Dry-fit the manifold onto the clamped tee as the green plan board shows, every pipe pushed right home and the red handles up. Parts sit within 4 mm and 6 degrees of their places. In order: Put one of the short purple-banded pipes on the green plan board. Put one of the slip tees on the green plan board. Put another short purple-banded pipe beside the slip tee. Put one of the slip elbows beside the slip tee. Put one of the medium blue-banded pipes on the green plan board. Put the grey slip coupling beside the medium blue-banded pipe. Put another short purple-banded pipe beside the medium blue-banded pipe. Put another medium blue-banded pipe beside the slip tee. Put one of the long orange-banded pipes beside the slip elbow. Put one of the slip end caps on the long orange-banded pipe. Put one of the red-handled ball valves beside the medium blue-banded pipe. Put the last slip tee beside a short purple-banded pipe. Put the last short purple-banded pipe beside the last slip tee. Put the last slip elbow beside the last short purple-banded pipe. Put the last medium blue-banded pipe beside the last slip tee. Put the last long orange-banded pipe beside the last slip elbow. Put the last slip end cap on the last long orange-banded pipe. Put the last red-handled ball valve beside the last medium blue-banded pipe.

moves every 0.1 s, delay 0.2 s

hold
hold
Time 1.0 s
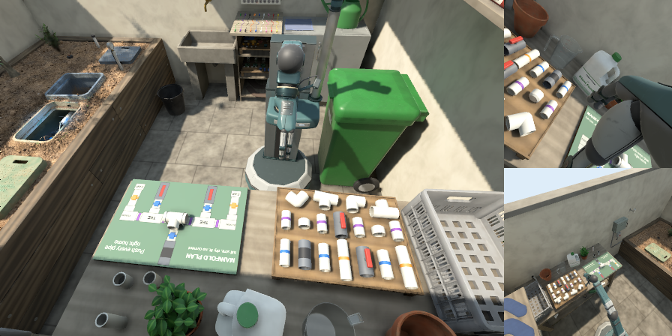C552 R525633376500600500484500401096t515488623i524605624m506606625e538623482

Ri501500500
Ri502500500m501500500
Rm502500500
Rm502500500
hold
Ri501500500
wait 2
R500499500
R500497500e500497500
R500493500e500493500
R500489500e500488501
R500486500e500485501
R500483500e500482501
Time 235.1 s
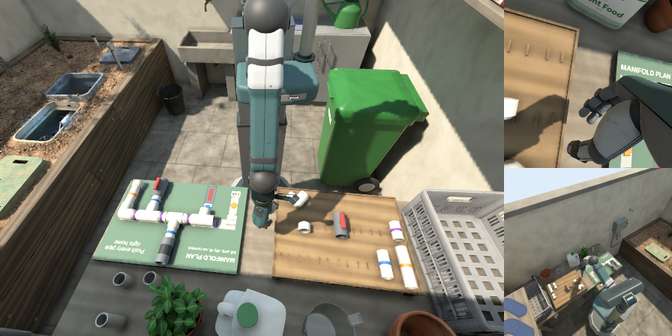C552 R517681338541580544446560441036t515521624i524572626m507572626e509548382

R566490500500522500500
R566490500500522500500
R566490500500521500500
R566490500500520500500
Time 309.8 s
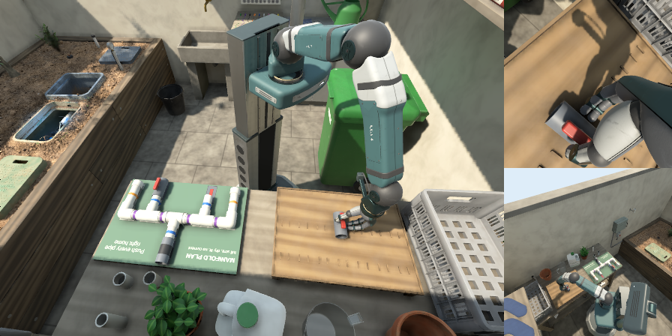C552 R577690333440580507579560491047t515516624i524578626m507577625e562563380

R499503500
R500502500m500501500
hold
hold
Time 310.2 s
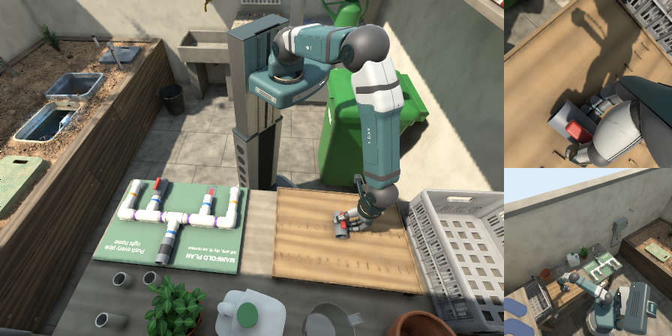C552 R576692333440580506579560491046t515516624i524578625m507576625e562564380

Rm500503501
Rt500505500i500495500m500496500
hold
Rt500505500i500495500m500495500
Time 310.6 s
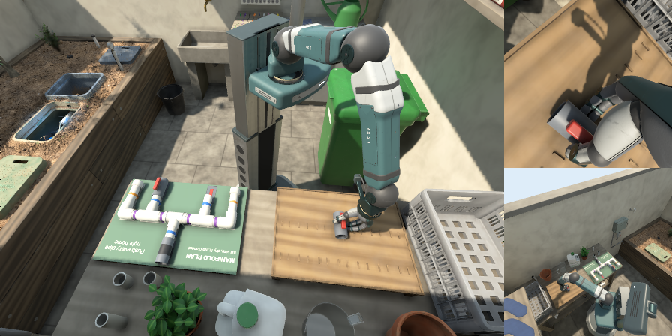C552 R576693333440580506580560491045t515516624i524577625m507576625e562564380

Rt500501500i500499500m500499500
R499500500t500504499i500498499m500498499
Rt501508499i499496499m500496499
hold
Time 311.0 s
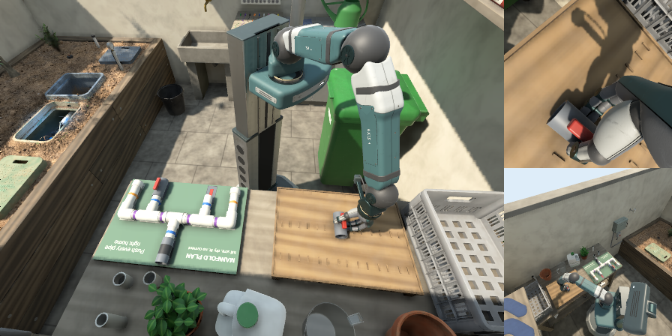C552 R576693333440580506579560491039t515519624i524574626m507573626e562565380

Rt501507499i499495499m499494498
Ri500494499
Rt500506499
hold
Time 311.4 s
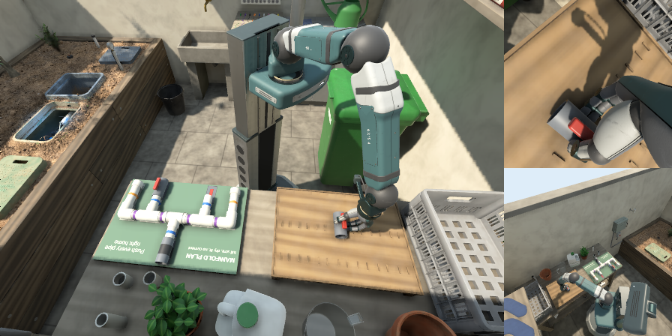C552 R576693333440580506579560491036t515522624i523573625m506573625e562565380

R499495500
R497485501
R487478505500505500500
R471477512500512500500
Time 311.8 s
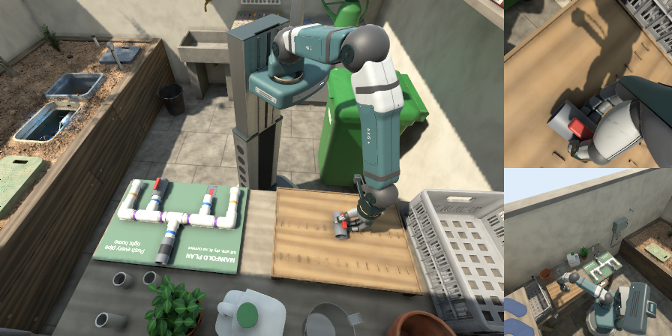C552 R576692333440580507579560491036t515522624i524573625m506573625e562564380

R455481517500521500500
R444487520500529500500
R439493521501536500500
R438497521501540500500
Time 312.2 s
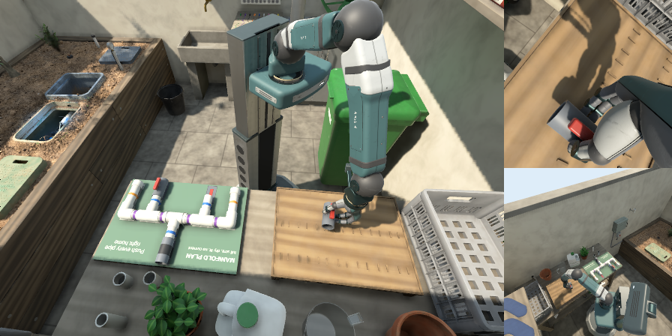C552 R562683339443580519576560474036t515522624i524573625m506573625e555554382

R440498521500542500500
R442498521500542500500
R444498520500542500500
R445498519500542500500
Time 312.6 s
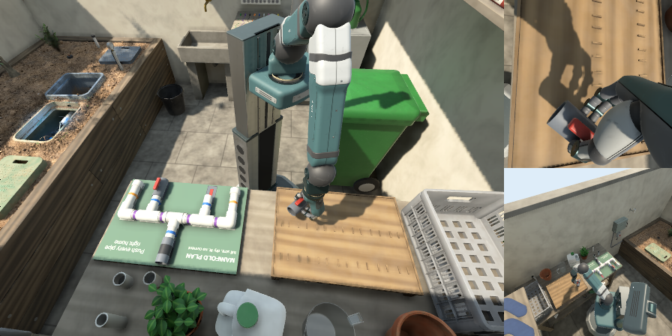C552 R537682349463580547549560437036t515522624i524573625m506573625e538546383

R446498520500542500500
R447498520500542500500
R447499521501542500500
R447499521500543500500
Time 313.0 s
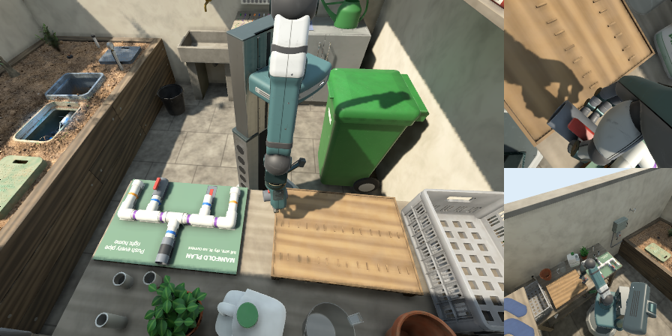C552 R516681357497580560504560420036t515522624i524573625m506573625e521543386

R446498521500543500500
R446498522500542500500
R445498524500542500500
R443499525500542500500
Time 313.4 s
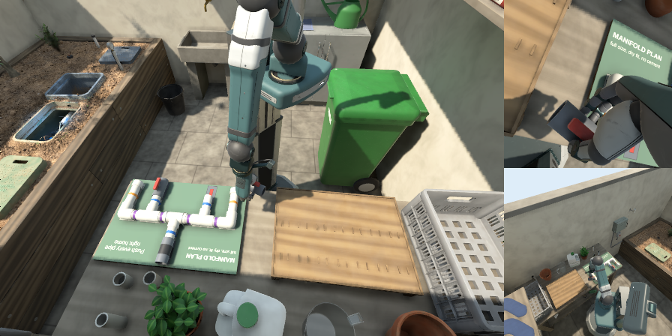C552 R495681366533580550456560433036t515522624i524573625m506573625e504541392

R441500526500542500500
R440503527500541500500
R442511526500537500500
R448523522500532500500
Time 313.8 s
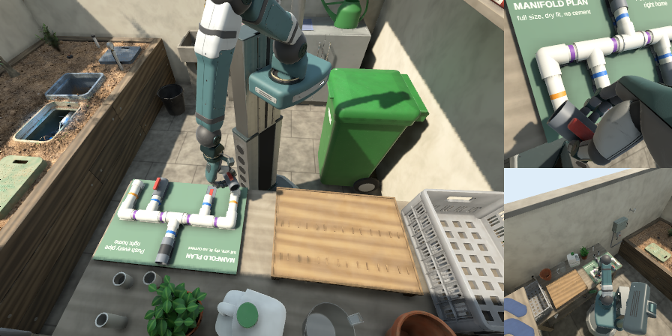C552 R472681375556580522426560471036t515522624i524573625m506573625e489541402

R461534516500525500500
R477539508500516501500
R490535501499508501500
R497527499
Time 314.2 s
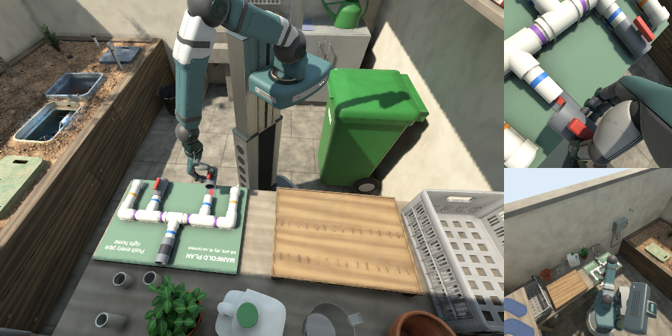C552 R453691383561579497421561504036t515522624i524573625m506573625e474549409

R500516499
R500507499500500500500
hold
hold
